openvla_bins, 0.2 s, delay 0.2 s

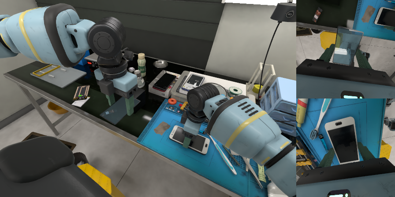R 163 152 556, 0 75 66, -49 57 -66, 73. L -86 24 440, 0 75 66, 83 36 -42, 66. Base. Camera 505, 0 -75 -66

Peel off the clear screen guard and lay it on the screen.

128 128 127 128 128 128 186 128 128 128 128 128 128 148 128 128 128
